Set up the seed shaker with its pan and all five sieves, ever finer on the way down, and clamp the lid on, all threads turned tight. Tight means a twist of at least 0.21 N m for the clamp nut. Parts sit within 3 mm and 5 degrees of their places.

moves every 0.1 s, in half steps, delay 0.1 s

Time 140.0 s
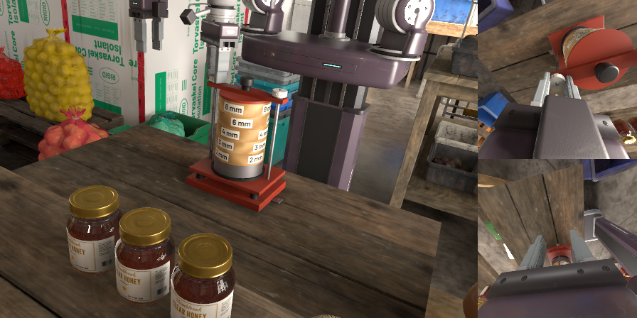C526 R445555511500600500551500586050e487443527 L491561474499600500537500407041e546460481

hold
hold
L502498500500500500500
hold
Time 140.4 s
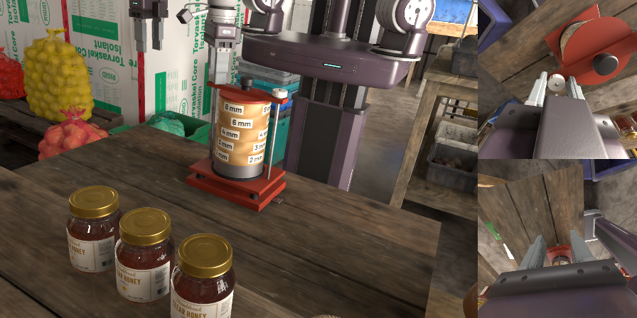C526 R445555511500600500551500586050e487443527 L491561474500600500533500405041e545460481

hold
hold
L502498502500454500500
L502498502500408500500
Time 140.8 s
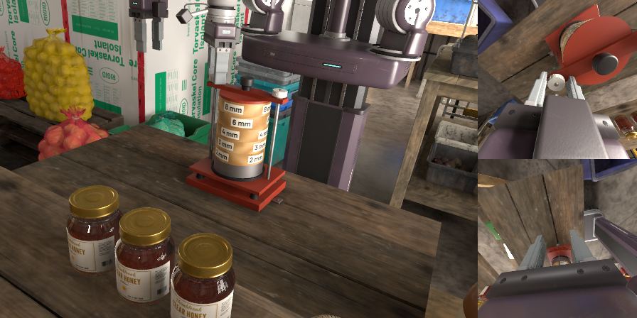C526 R445555511500600500551500586050e487443527 L491561474500600500546500411041e545460481

L502498500500392500500
L504498500500390500500
L504498500500390500500
L502498502498392500500
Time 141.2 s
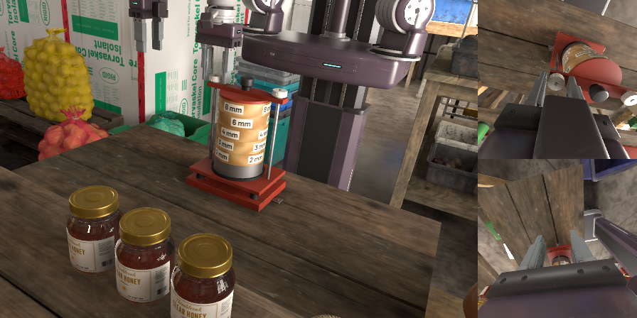C526 R445555511500600500551500586050e487443527 L491561474500600500593500464041e545460481

L502498502498390500500
L502498502500390502500
L504498500500394502500
L504498500500392500500
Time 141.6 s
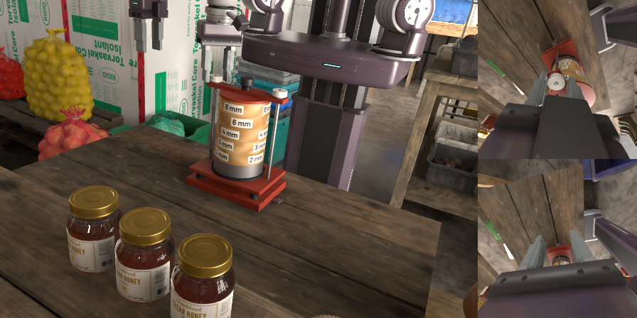C526 R445555511500600500551500586050e487443527 L491561474499600500584501554041e546460482

L502498500500390500500
L502498500500390500500
L502498502500394500500
L502498502500392500500
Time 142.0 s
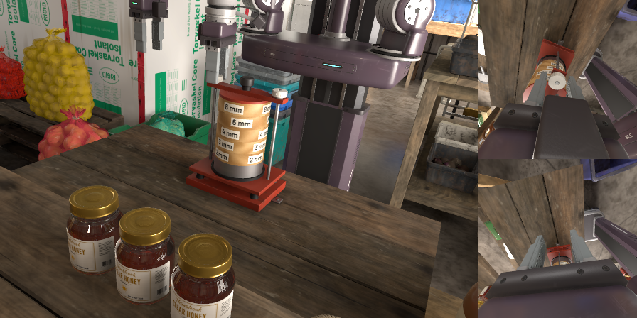C526 R445555511500600500551500586050e487443527 L491561474500600500516500599041e545460482

L504498500500390500500
L504498500500390502500
L504498500500390502500
L502498502500392500500
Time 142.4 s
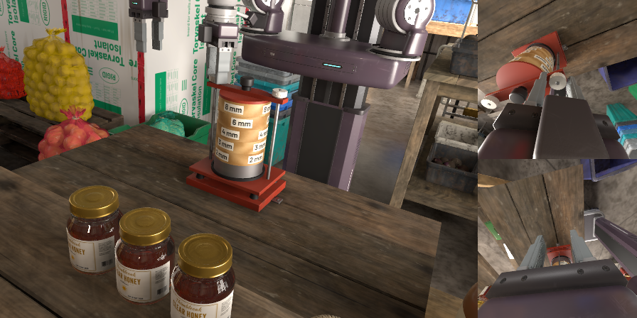C526 R445555511500600500551500586050e487443527 L491561474499600500437500578041e546460481

L502498502500390500500
L502500500500392500500
L504500500500392502500
L504498502500400502460
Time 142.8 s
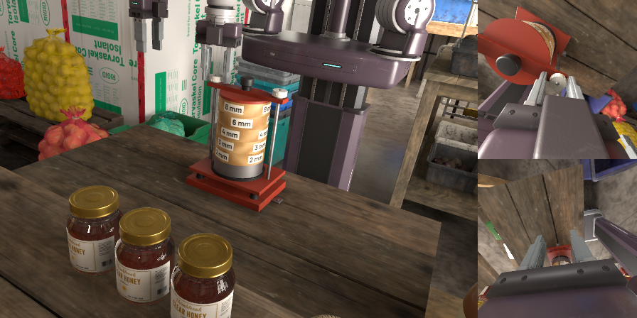C526 R445555511500600500551500586050e487443527 L491561474500600500401500515041e545460481

L502496502500440500500
L502498500500480500500
L506498502500496500500
hold
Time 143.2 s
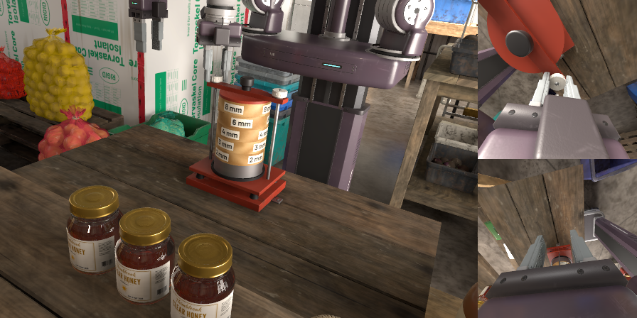C526 R445555511501600500551500586050e487443527 L491561474499600500403499477031e545460481

hold
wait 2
L506498502500544500500
L506498502500588500500
L506498502500602500500
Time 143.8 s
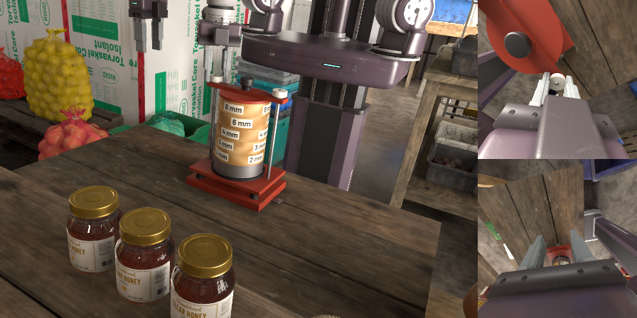C526 R445555511501600500551500586050e487443527 L491561474499600500400499499031e545460481

L506498502500602500500
L506498502500602500500
L506498502500604500500
L506498502500602500500
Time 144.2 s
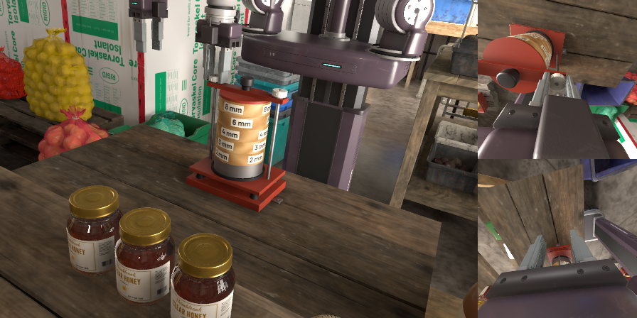C526 R445555511501600500551500586050e487443527 L491561474499600500422500562031e545460481

L506498502500602500500
L506498502500602500500
L506498502500604500500
L506498500500604498500
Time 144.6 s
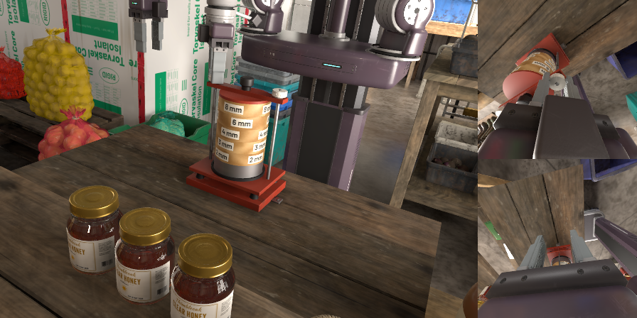C526 R445555511501600500551500586050e487443527 L491561474499600500496500600031e545460481

L506498500500602498500
L506498500500604500500
L506498500500600500500
L504498502500578500500
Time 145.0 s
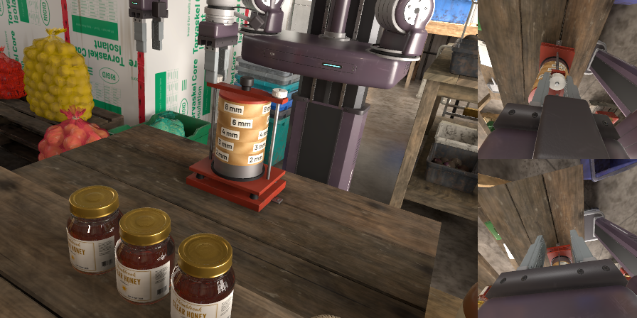C526 R445555511500600500551500586050e487443527 L491561474499600500567500574031e545460481

L504498504500554500500
L504498504500534500500
L504498502500498500500
hold
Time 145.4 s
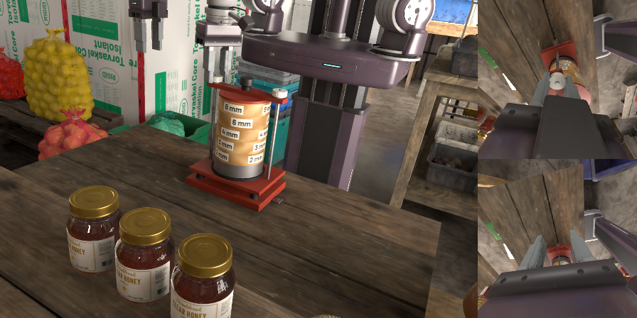C526 R445555511501600500551500586050e487443527 L491561474500600500587500549030e545460481

hold
hold
hold
L504498502500498500520
hold
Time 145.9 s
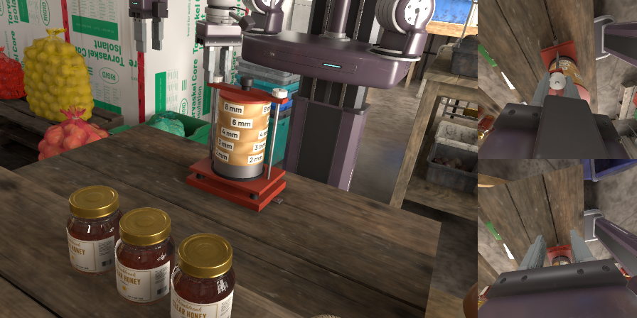C526 R445555511500600500551500586050e487443527 L491561474500600500585500553032e545460481

hold
hold
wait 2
L502496502
L502480500500494500500
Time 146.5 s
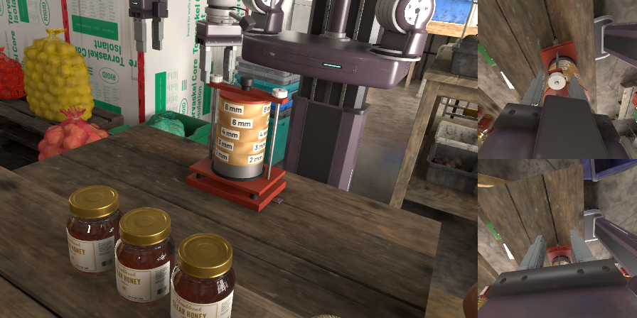C526 R445555511500600500551500586050e487443527 L491561474500600500585500553050e545460481

L504456500500484500500
L515438491500456500500
L531432480500424500500
L548438469500406500500
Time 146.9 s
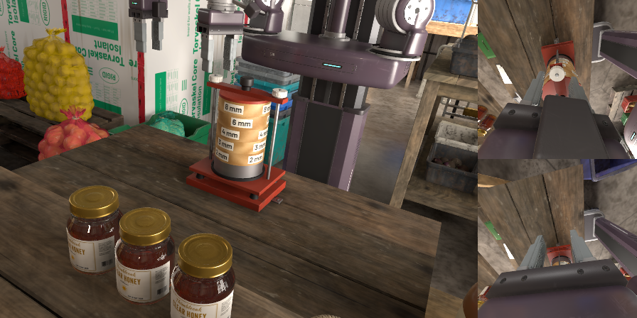C526 R445555511501600500551500586050e487443527 L493551472499600500569500572050e552453481

L563450458500398500500
L573470455500396498500
L579488455500396498500
L579506455500396498500
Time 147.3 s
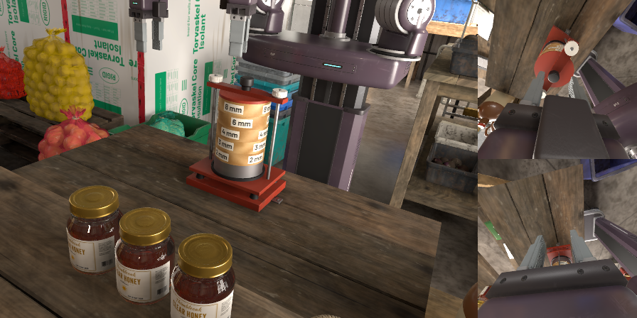C526 R445555511501600500551500586050e487443527 L507542463499600500499500600050e565446478

L579520457500394498500
L572532465500402498500
L562540474500414498500
L545540483500440498500
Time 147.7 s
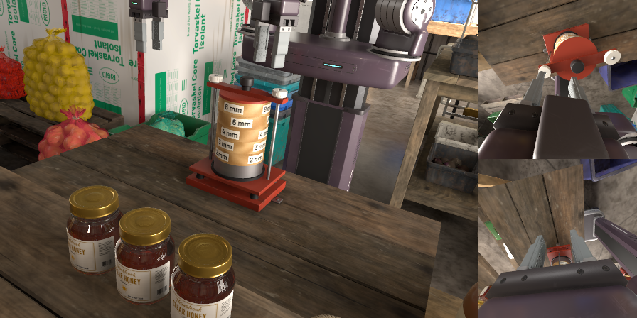C526 R445555511501600500551500586050e487443527 L522547454499600500430499571050e571444475

L527538490498470500500
L516526495498490500500
L506508500
hold
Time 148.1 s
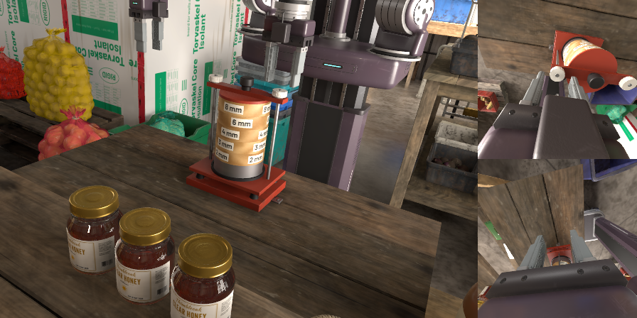C526 R445555511500600500551500586050e487443527 L527554452500600500416500555050e570446474

hold
L502512500
L500524498
L500524498
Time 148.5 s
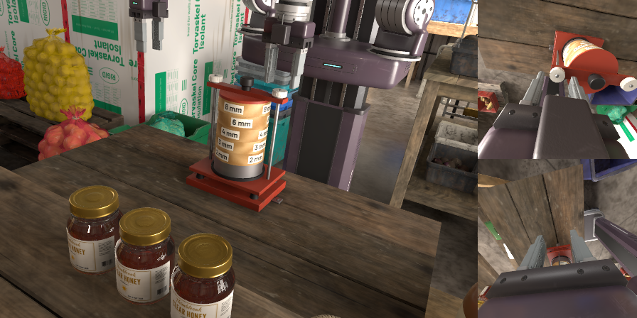C526 R445555511500600500551500586050e487443527 L527556452500600500416500555050e568447473

L502520500
L504514502
L504508502500500500460
L502502500500500500460
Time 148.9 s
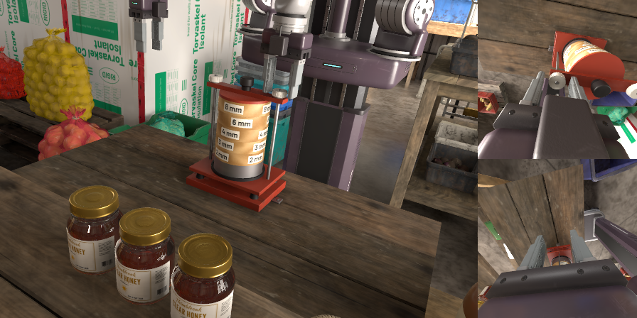C526 R445555511500600500551500586050e487443527 L527560452500600500416500555050e566449472

L502498500500500500460
L502498500500500500490
L502498500500500500490
L502498500500500500490
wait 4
L502498500500548500500
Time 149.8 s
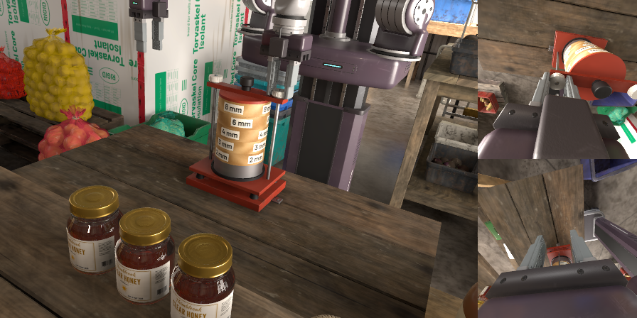C526 R445555511500600500551500586050e487443527 L527561452500600500416500555031e566449472

L502498500500598500500
L502498500500612500500
L502498500502612500500
L502498500502616500500
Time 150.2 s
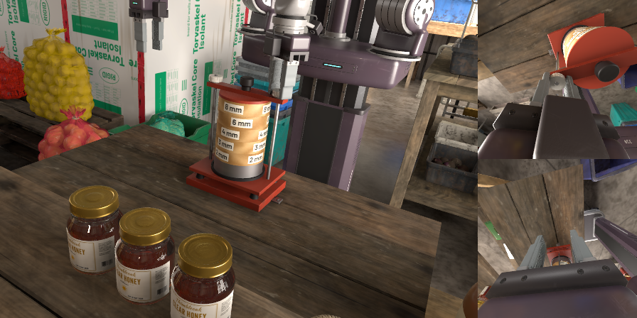C526 R445555511500600500551500586050e487443527 L527561452500600500470500596031e566449472

L502498500500610502500
L504498500500582502500
L504498500500554500500
L504498500500542500500
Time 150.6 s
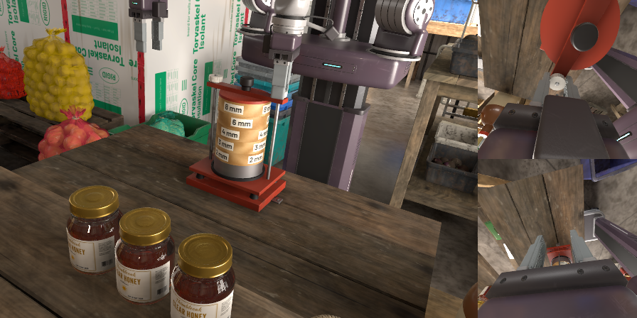C526 R445555511501600500551500586050e487443527 L527561452500600500539500592030e566449472

L504498500500540500500
L504498500500540500500
L504498500500538500500
L504498500500528500500
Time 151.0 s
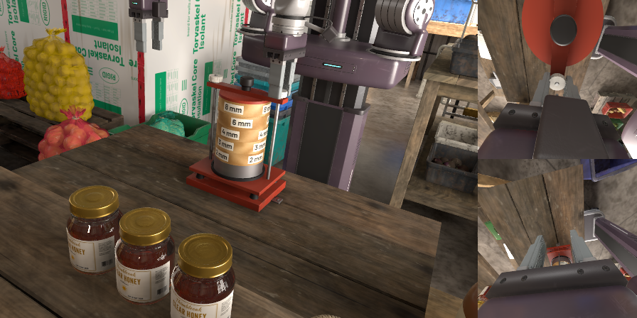C526 R445555511500600500551500586050e487443527 L527561452500600500565500576030e566449472

L504498500500518500500
L504498500500516500500
L504498500500516500500
L504498500500514500500
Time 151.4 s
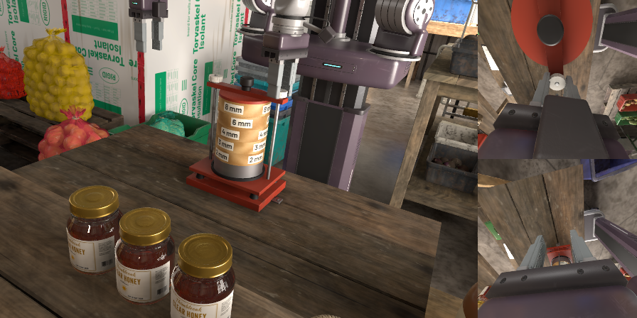C526 R445555511501600500551500586050e487443527 L527561452500600500575500566030e566449472

L504498500500514500500
L504498500500516500500
L504498500500516500500
L504498500500516500500
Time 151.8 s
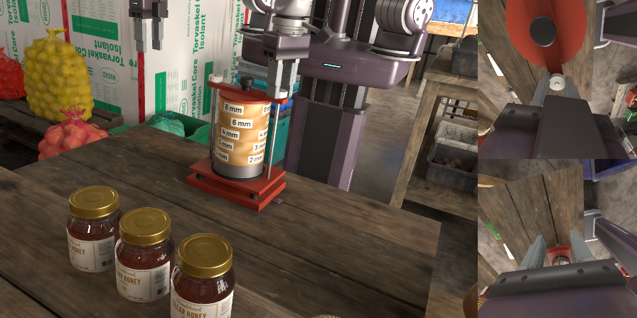C526 R445555511500600500551500586050e487443527 L527561452500600500580500559030e566449472

L502498500500514500500
L502498500500514500500
L502498500500516500500
L504498500500516500500
